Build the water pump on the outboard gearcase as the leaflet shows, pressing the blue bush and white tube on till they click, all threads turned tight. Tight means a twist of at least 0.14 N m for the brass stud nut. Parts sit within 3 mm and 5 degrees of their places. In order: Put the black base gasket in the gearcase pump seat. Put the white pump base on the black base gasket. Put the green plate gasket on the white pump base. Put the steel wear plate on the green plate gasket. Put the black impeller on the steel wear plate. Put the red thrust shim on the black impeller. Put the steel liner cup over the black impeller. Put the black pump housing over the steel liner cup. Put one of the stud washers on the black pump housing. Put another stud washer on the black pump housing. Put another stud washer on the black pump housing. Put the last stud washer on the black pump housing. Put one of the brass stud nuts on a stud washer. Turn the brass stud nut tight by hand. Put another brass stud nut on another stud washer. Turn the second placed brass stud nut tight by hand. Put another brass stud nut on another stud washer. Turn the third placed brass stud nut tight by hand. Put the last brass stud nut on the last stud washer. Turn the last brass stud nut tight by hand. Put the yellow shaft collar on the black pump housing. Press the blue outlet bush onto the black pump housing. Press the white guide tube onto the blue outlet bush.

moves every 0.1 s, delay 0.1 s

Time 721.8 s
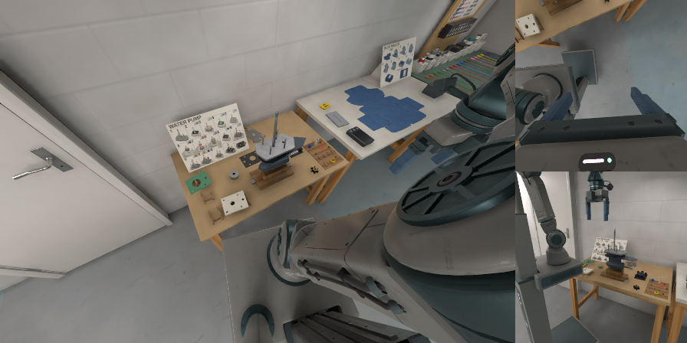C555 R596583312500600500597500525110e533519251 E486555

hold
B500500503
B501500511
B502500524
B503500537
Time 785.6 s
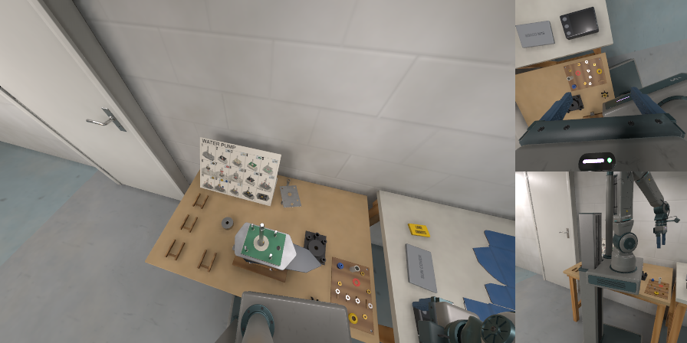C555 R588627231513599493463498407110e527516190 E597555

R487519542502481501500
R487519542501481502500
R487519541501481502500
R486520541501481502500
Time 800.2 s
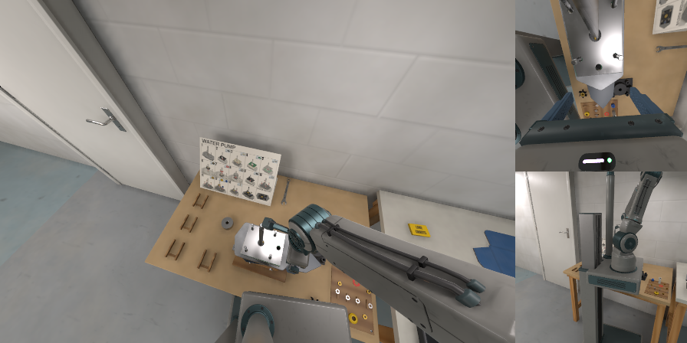C555 R530640276503600502527497596106e559524217 E597555

R501466493
R498471491
R497475486e497495472
R497478481e522502474
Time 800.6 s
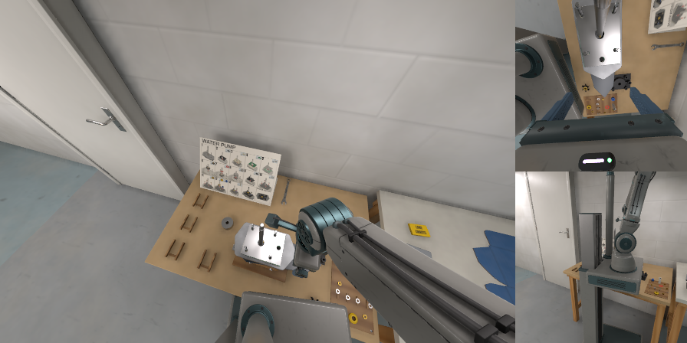C555 R531626273503600502527497596106e551519203 E597555

R498479477
R497480472
R496481466
R497487466
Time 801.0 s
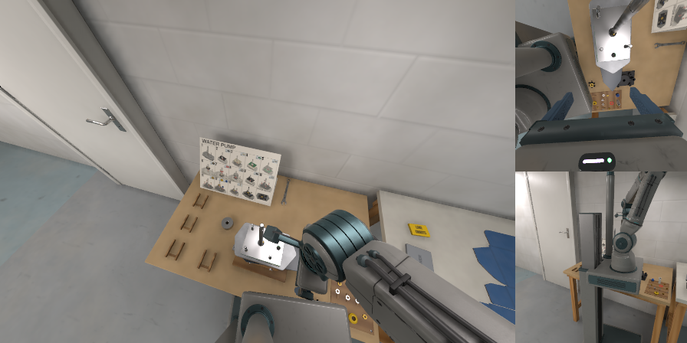C555 R529617262503600502527497596106e563521191 E597555

R499493471
R498497483
R499499493500500500500
hold
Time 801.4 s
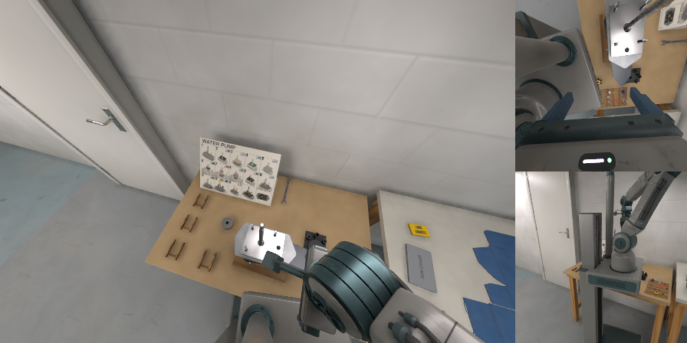C555 R529614252503600502527497596106e573526182 E597555

hold
hold
B495500506
B486500516
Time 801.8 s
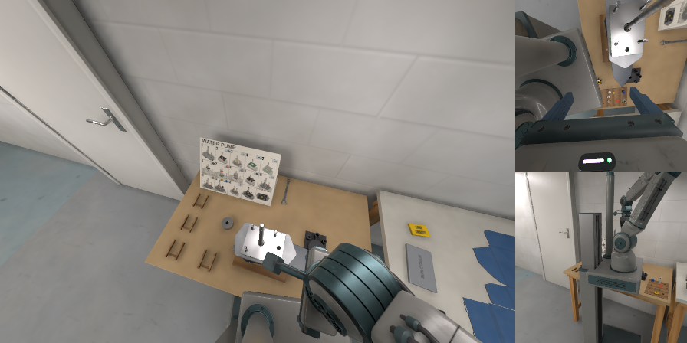C555 R529614252503600503527497596106e574526182 E597555

R498500501 B475499530
B464499543
B455498553
R498500500 B447497562
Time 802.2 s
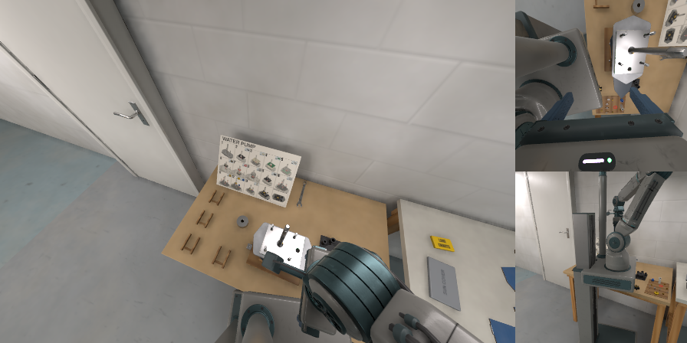C555 R528614252502600502527497596106e575526181 E597555

B441496570
B435496574
B432495577
B431495579
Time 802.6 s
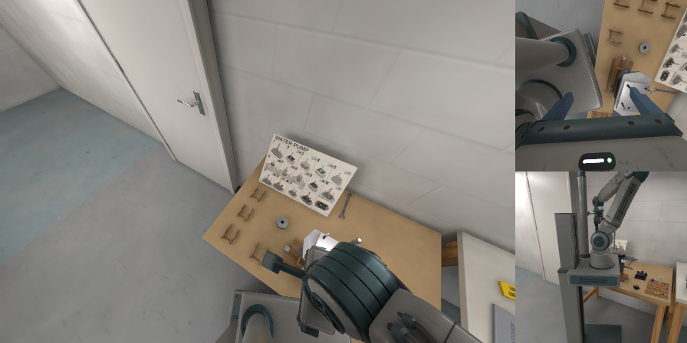C555 R528614252502600502527497596106e576526180 E597555

B433495579
B435495574
B439495570
B445496563
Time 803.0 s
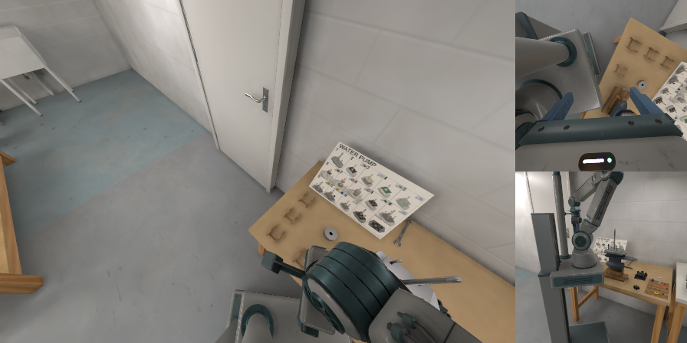C555 R528614252503600502527497596106e576526180 E597555

B452497553
B461498542
B471498531
B482499520
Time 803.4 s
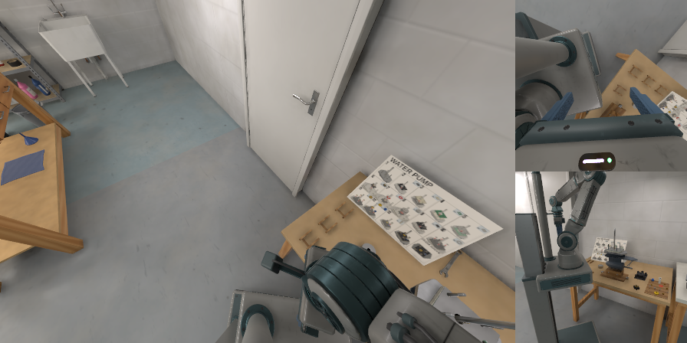C555 R529614252503600502527497596106e575526181 E597555

R502500499
hold
hold
R501500500
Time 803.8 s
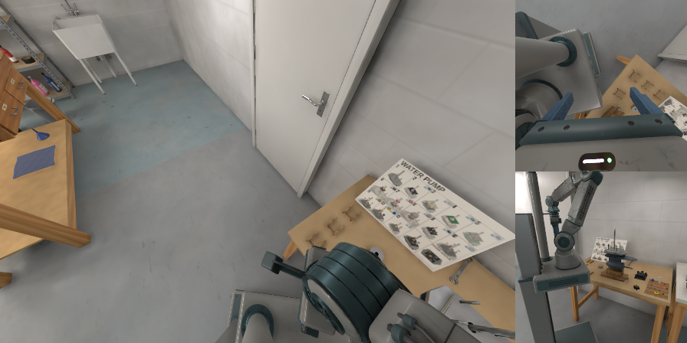C555 R528614252503600503527497596106e573526182 E597555

hold
hold
hold
hold
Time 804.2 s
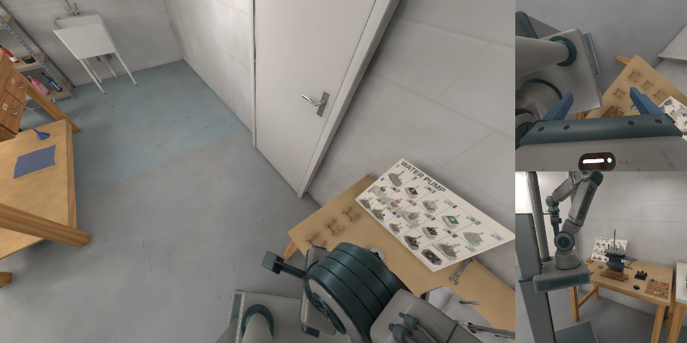C555 R529615252503600502527497596106e573526182 E597555

hold
hold
hold
R500504500e500504500
R500510500e500510500
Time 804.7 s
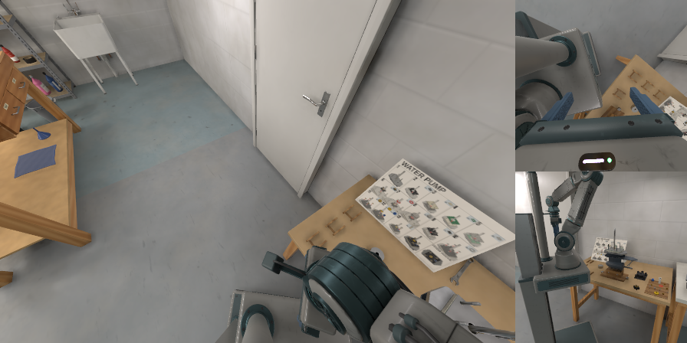C555 R529614252503600502527497596106e573526182 E597555

R500517500e500517500
R500523500e499520501
R500527500e499521501
R500525500e499521501
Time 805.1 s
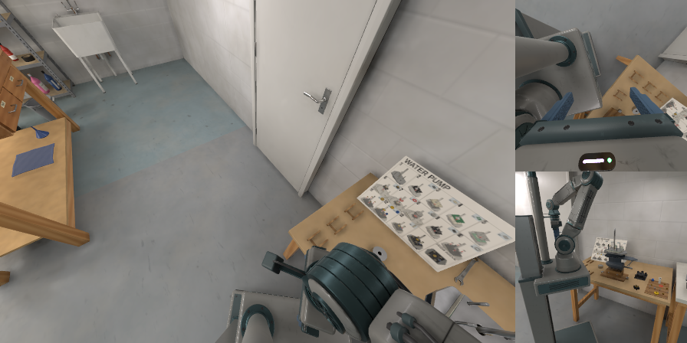C555 R529615252503600502527497596106e573526182 E597555

R500522500e500521500
R500520500e500521500
R500520500e501521500
R500520500e501521499
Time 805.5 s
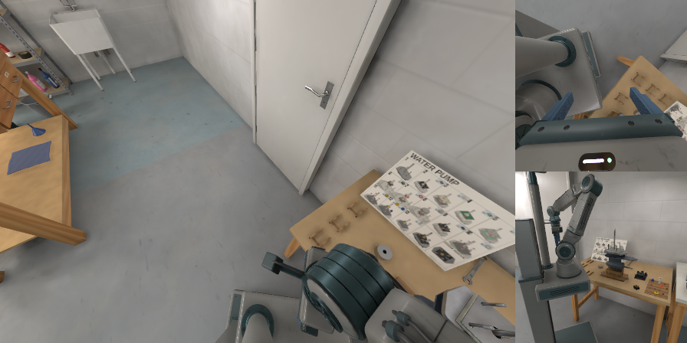C555 R529616252503600502527497596106e573526183 E597555

R500521499e500521499
R500521499e500521499
R500520500e500521500
R500519500e501521500
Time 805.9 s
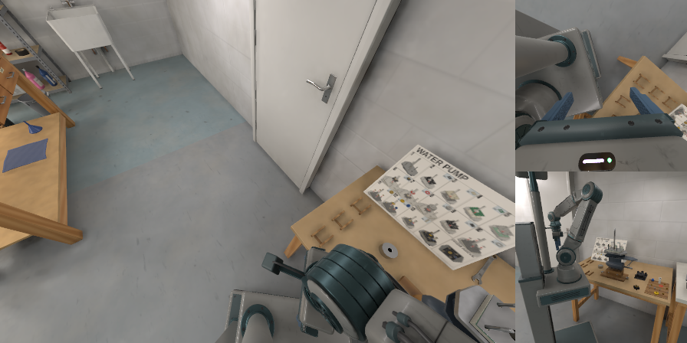C555 R529616252503600502527497596106e573526183 E597555

R500516500e502522499
R500510500e502517498
R500503500
hold
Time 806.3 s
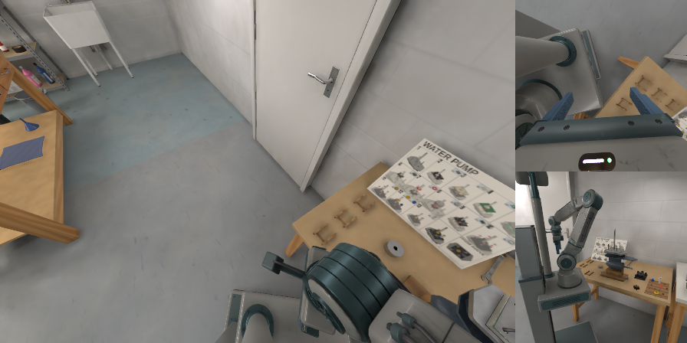C555 R529615252503600503527497596106e573526182 E597555

hold
hold
hold
E495500
E478500
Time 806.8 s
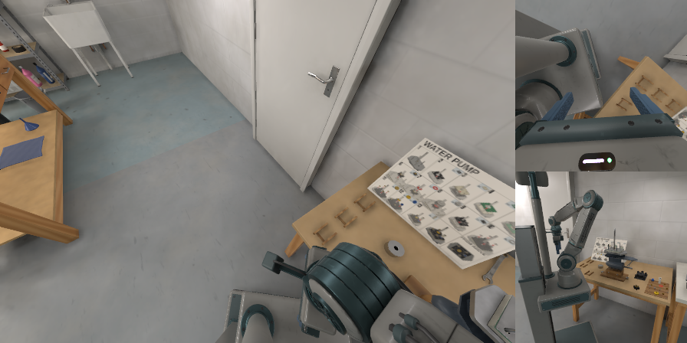C555 R529615252503600503527497596106e573526182 E597555

E451500
E419500
E388500
E363500
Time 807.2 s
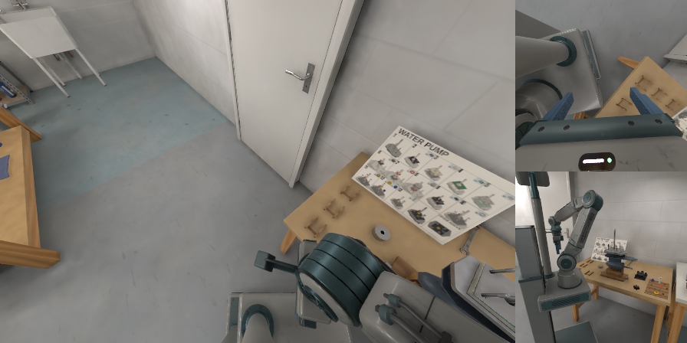C555 R525615256502600503511497599106e580526194 E587555

E345500
E337500
E337500
E347500
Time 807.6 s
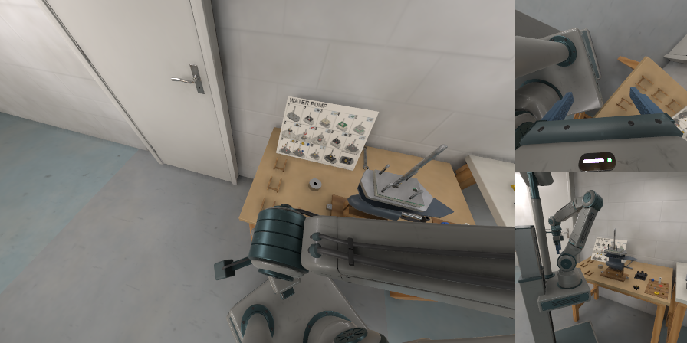C555 R506615265500600504452497588106e587526246 E552555

E365500
E391500
E422500
hold
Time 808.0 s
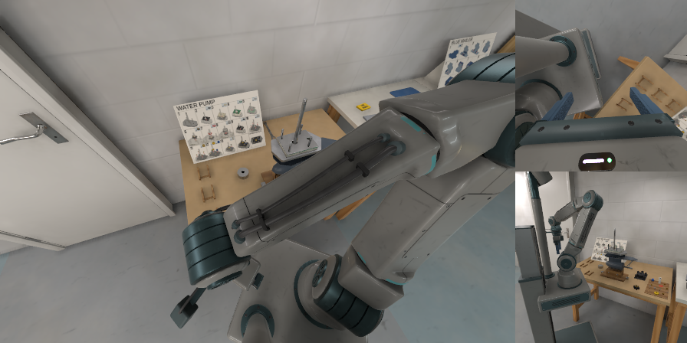C555 R486615262498600503411497545106e563526292 E518555

hold
hold
hold
hold
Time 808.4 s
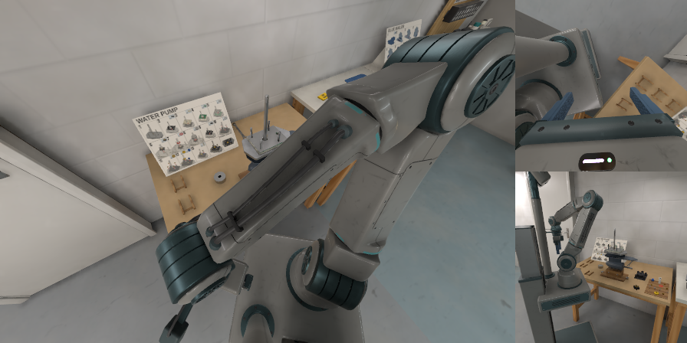C555 R481615259498600503405497531106e553526301 E509555

hold
hold
R505497507501505500460
R511493514502510499500
R517491521502514499500
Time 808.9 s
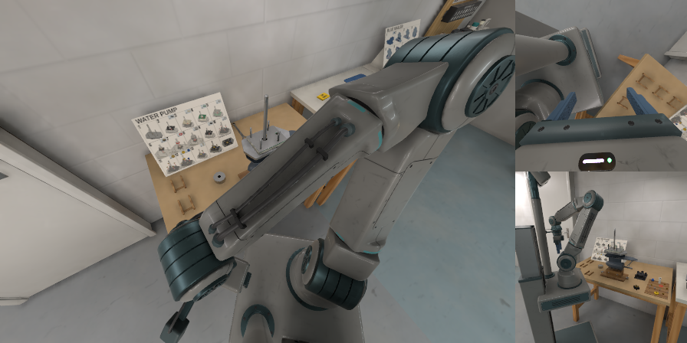C555 R483614261498600504406497535079e555527302 E509555

R520491525503517498500
R522492528504518497500
R523494529504518497500
R523497529503519497500e529508498
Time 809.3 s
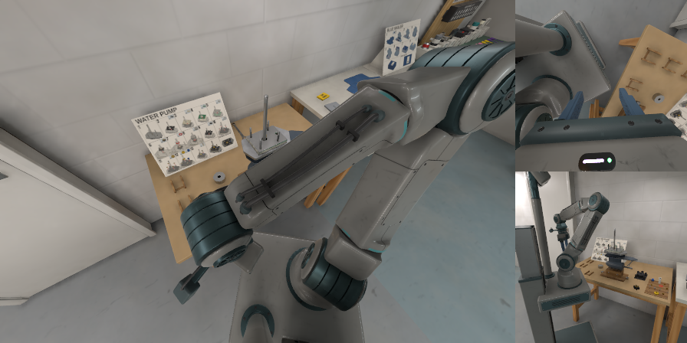C555 R491610271502600508417497556066e565530304 E509555

R523499529503519497500e528507494
R523500528503518497500e526507493
R524501527503518497500
R524503528502519496500
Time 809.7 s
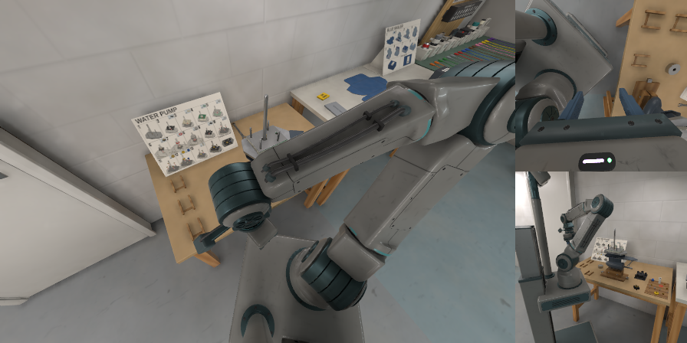C555 R501609284509599510436498577066e577534303 E509555

R524504528502519496500
R523505527502518496500
R524505526502518496500
R523506526502519496500
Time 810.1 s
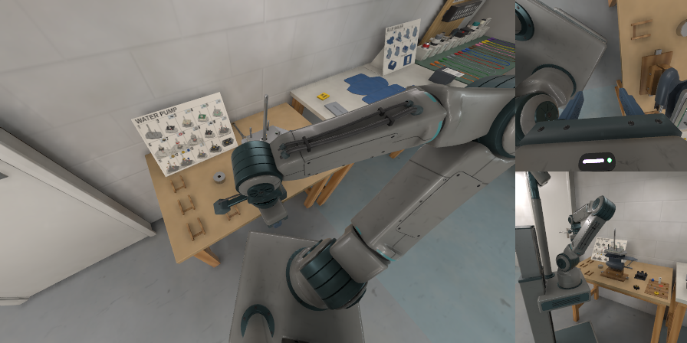C555 R511611295517598509459498591066e586536300 E509555

R523506527502519496500
R524507526501518496500
R524508526501518496500e506497486
R523509525501518496500
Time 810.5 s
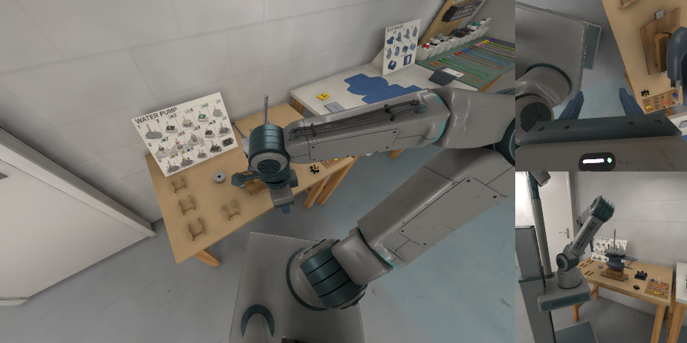C555 R521614307524597505485499599066e591537295 E509555

R522509525501519496500
R522509525500519496500
R523509525499518496500
R523510524499518496500
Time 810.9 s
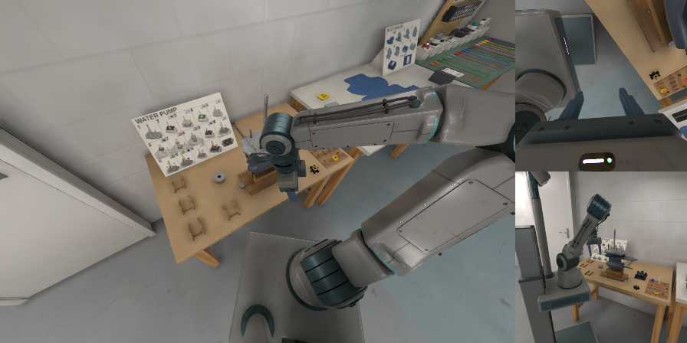C555 R531618317530595497513499599066e592536291 E509555

R522510524500518496500
R522510524499518496500
R521510524499518496500
R521511525499519496500
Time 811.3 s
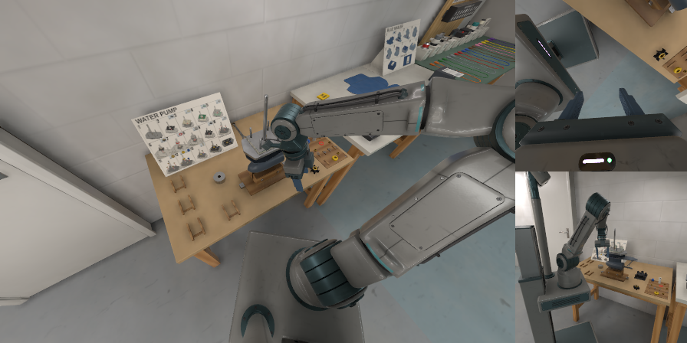C555 R540623328533593487539499592066e589534291 E509555

R521511524498519496500
R521511524498518497500e501510519
R520512524498518497500e505513521
R520512524498518497500e505515521
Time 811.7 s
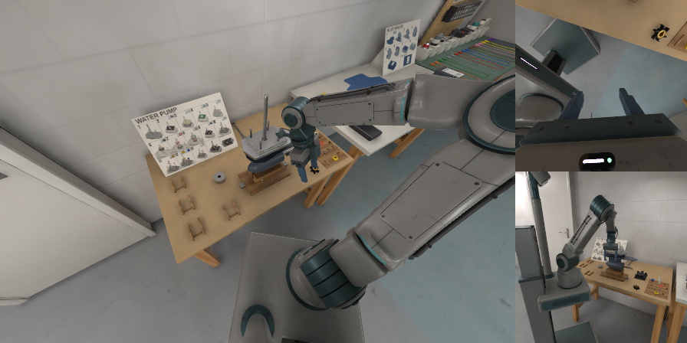C555 R549627338533591475562499578066e588536297 E509555

R519512524497518497500
R519513524497518497500
R519514524497519498500
R518514524497519498500
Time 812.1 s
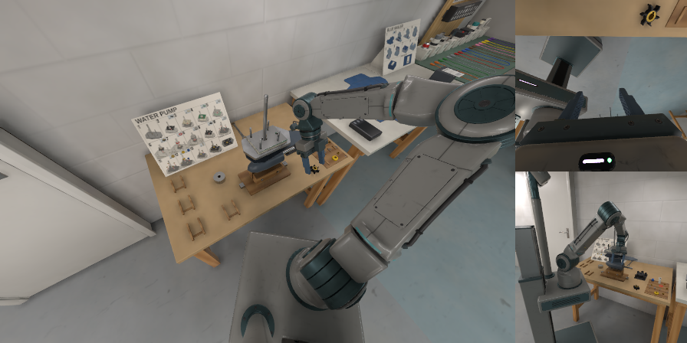C555 R557633348528588462581499559066e589543307 E509555

R518514524497518498500e508522521
R517515524497518498500e509524521
R516516524497518499500e507525520
R515517524497518499500e505526520
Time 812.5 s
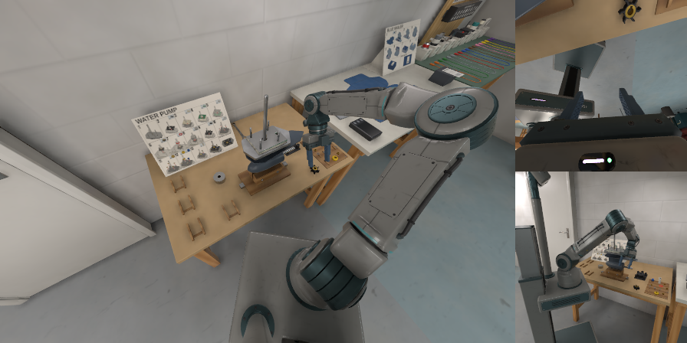C555 R565639358518585451594500534066e593552316 E509555

R514519523496518499500
R512521523496519499500
R511522523496519500500
R510523522497518500500
